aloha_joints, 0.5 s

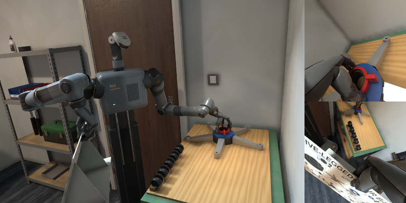R joints 53 81 -33 118 102 -98 -27, 481 -292 1184, -11 -49 -87, 18 85 -50, 0, tips 17 40 123, 24 53 124, 6 53 124, -14 43 56. L joints -25 16 25 117 -7 -83 66, 277 594 913, 2 0 -100, -5 -100 0, 74, tips 16 -1 124, 28 -91 125, 6 -92 124, -13 -42 57. Torso joints 754. Base. Camera 1372 -295 1545, -90 33 -28, 37 92 -10
[-0.441, 0.284, 0.444, 2.042, -0.129, -1.455, 1.145, 0.77, 0.016, -0.001, 0.124, 0.028, -0.091, 0.125, 0.006, -0.092, 0.124, -0.013, -0.042, 0.057, 0.932, 1.413, -0.577, 2.051, 1.781, -1.718, -0.480, 0.00, 0.017, 0.040, 0.123, 0.024, 0.053, 0.124, 0.006, 0.053, 0.124, -0.014, 0.043, 0.056, 0.754, 0.000, 0.000, 0.000]

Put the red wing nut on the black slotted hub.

[-0.506, 0.275, 0.385, 2.079, -0.269, -1.408, 1.212, 0.86, 0.016, 0.003, 0.124, 0.028, -0.096, 0.125, 0.006, -0.096, 0.124, -0.013, -0.041, 0.057, 0.934, 1.415, -0.575, 2.054, 1.784, -1.722, -0.477, 0.00, 0.024, 0.079, 0.100, 0.022, 0.026, 0.109, 0.006, 0.038, 0.115, -0.014, 0.043, 0.056, 0.754, 0.000, 0.000, 0.000]
